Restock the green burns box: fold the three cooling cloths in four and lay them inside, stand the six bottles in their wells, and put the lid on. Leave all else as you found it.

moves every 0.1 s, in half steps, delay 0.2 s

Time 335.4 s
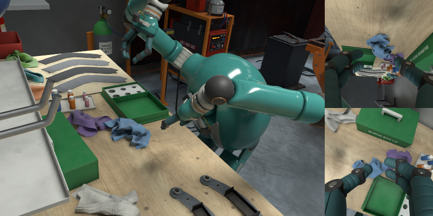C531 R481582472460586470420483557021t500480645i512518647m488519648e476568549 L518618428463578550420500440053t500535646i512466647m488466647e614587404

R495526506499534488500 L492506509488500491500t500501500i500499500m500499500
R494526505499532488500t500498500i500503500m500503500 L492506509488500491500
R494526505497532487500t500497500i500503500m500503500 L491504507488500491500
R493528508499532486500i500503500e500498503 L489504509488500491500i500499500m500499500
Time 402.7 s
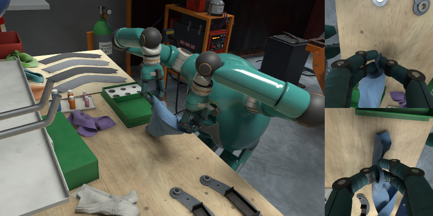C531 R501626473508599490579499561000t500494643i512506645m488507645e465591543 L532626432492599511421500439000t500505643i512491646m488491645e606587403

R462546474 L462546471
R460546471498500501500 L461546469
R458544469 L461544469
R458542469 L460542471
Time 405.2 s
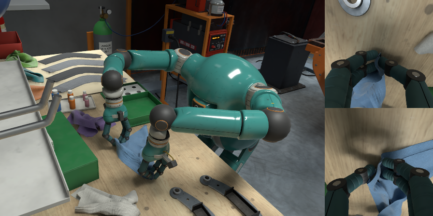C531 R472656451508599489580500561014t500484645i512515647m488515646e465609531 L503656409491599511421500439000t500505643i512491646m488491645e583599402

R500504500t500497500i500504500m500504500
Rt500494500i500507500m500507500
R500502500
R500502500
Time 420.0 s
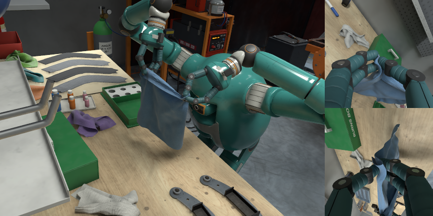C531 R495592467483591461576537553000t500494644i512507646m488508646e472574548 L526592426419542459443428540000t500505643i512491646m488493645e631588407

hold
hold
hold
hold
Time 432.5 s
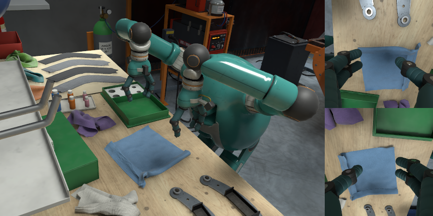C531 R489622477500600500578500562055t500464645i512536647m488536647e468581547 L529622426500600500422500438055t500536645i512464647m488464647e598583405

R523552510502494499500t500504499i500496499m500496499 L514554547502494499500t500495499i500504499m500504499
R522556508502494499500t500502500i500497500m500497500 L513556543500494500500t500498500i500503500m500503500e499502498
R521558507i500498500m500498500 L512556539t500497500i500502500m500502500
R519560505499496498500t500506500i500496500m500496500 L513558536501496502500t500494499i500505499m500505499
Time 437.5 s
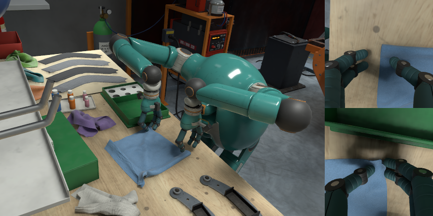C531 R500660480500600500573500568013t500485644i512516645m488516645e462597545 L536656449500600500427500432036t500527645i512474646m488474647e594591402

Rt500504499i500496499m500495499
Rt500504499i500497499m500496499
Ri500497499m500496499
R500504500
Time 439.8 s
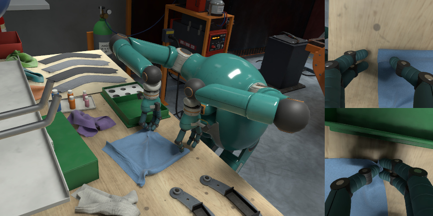C531 R500660480500600500573500568000t500493643i512509645m488507644e462597545 L536657450500600500427500432036t500527645i512474646m488474647e593591402

hold
hold
L500500500
hold
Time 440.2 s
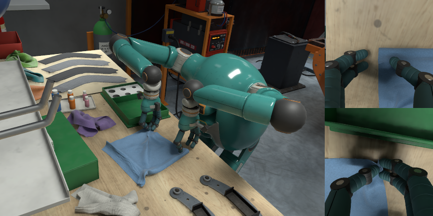C531 R500660480500600500573500568000t500493643i512509645m488507644e462597545 L535659451500600500427500432036t500527645i512474646m488474647e591591403

hold
L500502500
hold
L500502500
L500502500
L500504500
hold
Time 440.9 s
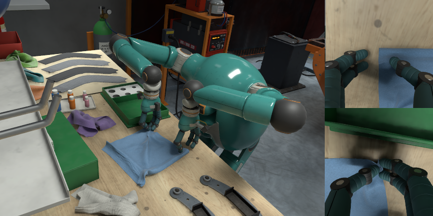C531 R500660480500600500573500568000t500493643i512509645m488507644e462597545 L535659451500600500427500432036t500527645i512474646m488474647e591592403

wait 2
L500500497
L505502494
L508502491
L508502491
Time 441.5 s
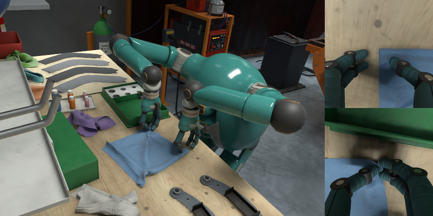C531 R500660480500600500573500568000t500493643i512509645m488507644e462597545 L535659451500600500427500432036t500527645i512474646m488474647e591592403

L507502489
L507502489
L508502491
L508504491
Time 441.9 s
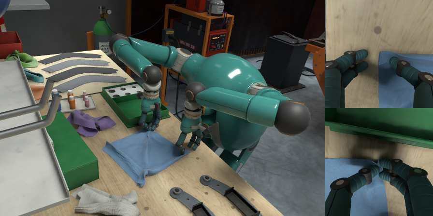C531 R500660480500600500573500568000t500493643i512509645m488507644e462597545 L537660448500600500427500432036t500527645i512474646m488474647e595592402

L508504491t500501501
L508502491
L507502489
L509502488
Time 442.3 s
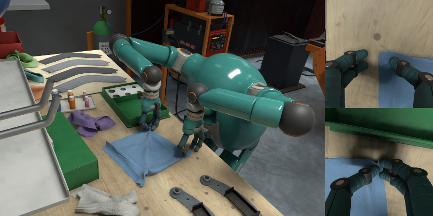C531 R500660480500600500573500568000t500493643i512509645m488507644e462597545 L539660447500600500427500432036t500527645i512474646m488474647e597593401

L508504491
hold
hold
hold
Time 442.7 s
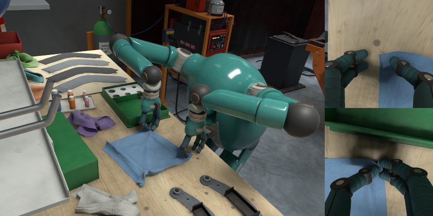C531 R500660480500600500573500568000t500493643i512509645m488507644e462597545 L540660445500600500427499432036t500527646i512474646m488474647e600593401

L504502495
L507500492
L510496490
L511492489
L510488487
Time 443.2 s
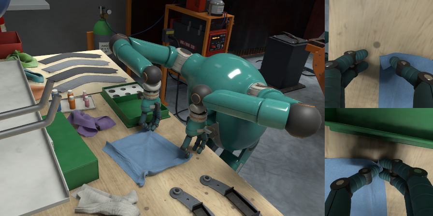C531 R500660480500600500573500568000t500493643i512509645m488507644e462597545 L541660444500600500427499432036t500527646i512474646m488474647e601593401

L510486487
L509482488t500499499
L508480491
L507480492
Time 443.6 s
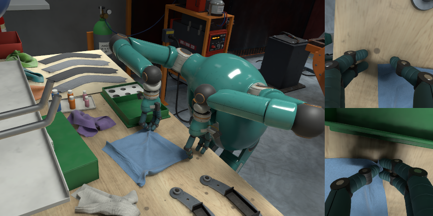C531 R500660480500600500573500568000t500493643i512509645m488507644e462597545 L544657441500600500427500432037t500528646i512474646m488474647e607593401

L505482494
L504484495
L502488496
L500494497
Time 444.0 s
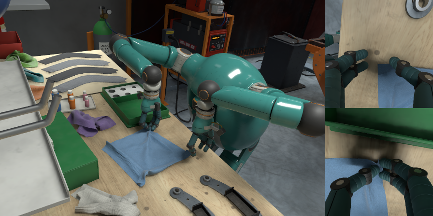C531 R500660480500600500573500568000t500493643i512509645m488507644e462597545 L545653440500600500427500432036t500527645i512474646m488474647e609592401

hold
hold
L493500508
L488502517
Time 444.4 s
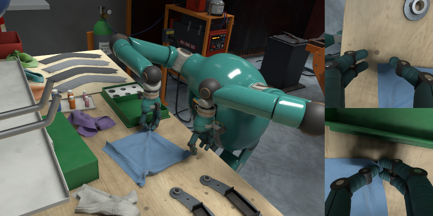C531 R500660480500600500573500568000t500493643i512509645m488507644e462597545 L546652440500600500427500432036t500527645i512474646m488474647e610592401

L484504525
L482506529
L480508530
L482512529
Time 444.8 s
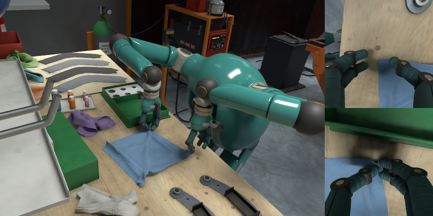C531 R500660480500600500573500568000t500493643i512509645m488507644e462597545 L544652443500600500427500432036t500527645i512474646m488474647e605591401

L487516523e472498504
L491518515e484496502
L495520506
L498522501
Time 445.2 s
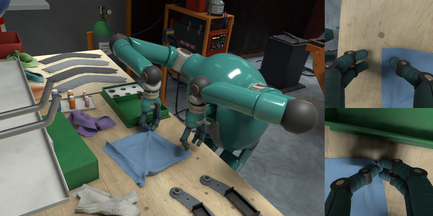C531 R500660480500600500573500568000t500493643i512509645m488507644e462597545 L540655449500600500427500432036t500527645i512474646m488474647e597591402

L500520500
L500516500
L500510500
hold
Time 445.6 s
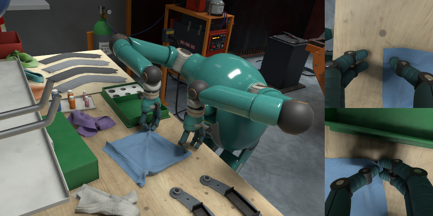C531 R500660480500600500573500568000t500493643i512509645m488507644e462597545 L539659450500600500427500432036t500527645i512474646m488474647e596592402

hold
hold
Lt500501501
hold
L499502498
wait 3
L502504499
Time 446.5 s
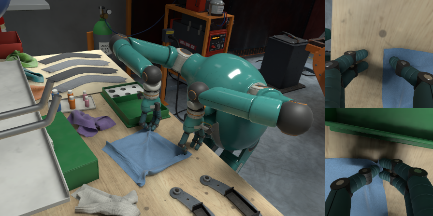C531 R500660480500600500573500568000t500493643i512509645m488507644e462597545 L539660450500600500427500432035t500526646i512474646m488474647e595592402

L505502494
L508502491t500502500
L510504490
L510504490
L510502487
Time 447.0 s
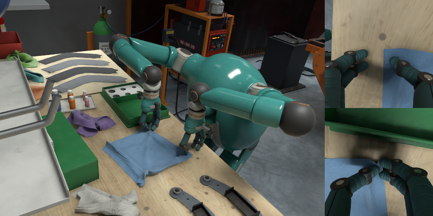C531 R500660480500600500573500568000t500493643i512509645m488507644e462597545 L540660449500600500427500432036t500527646i512474646m488474647e597593401

L510502487
L509504488
L509502488
L511502489
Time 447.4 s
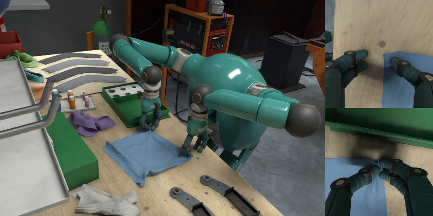C531 R500660480500600500573500568000t500493643i512509645m488507644e462597545 L542660446500600500427500432037t500528645i512474646m488474647e601593401

L511502489t500499500
R498504501 L511502489t500499500
L510502490
L509502488t500499500
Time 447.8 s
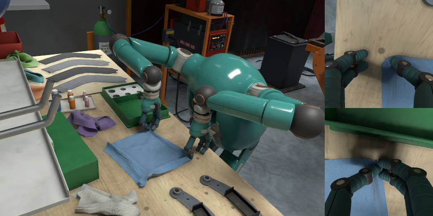C531 R500660480500600500573500568000t500494642i512507644m488506644e462597545 L545660444500600500427500432037t500528645i512474646m488474647e605594400

L510502487
L510502487t500499500
L510502490
hold
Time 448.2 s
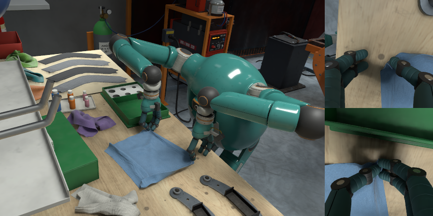C531 R500660480501600500573500568000t500494642i512507644m488506644e462597545 L547660442500600500427500432036t500527645i512474646m488474647e609594400

L500502497
hold
hold
Lt500501501
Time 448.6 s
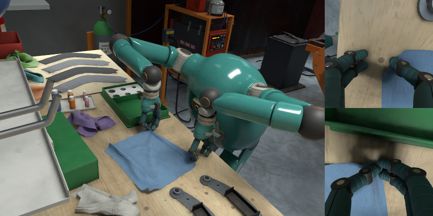C531 R500660480501600500573500568000t500494642i512507644m488506644e462597545 L548660441500600500427500432035t500526645i512474646m488474647e610594400

hold
hold
L500498500
L502496499t500502500
L500490497
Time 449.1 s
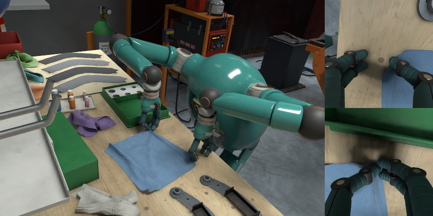C531 R500660480501600500573500568000t500494642i512507644m488506644e462597545 L547660441500600500427500432035t500526646i512474646m488474647e610594400

Rt500504499 L500484497
L499482498t500500499
L500480500t500499500
Rt500505498i500497499m500497499 L502482499
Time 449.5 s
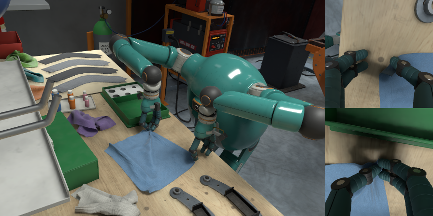C531 R500660480500600500573500568000t500494642i512507644m488506644e462597545 L548658441500600500427500432037t500528646i512474646m488474647e610594400

L502484499
Ri500496499 L500488497
L499492498
L500496500
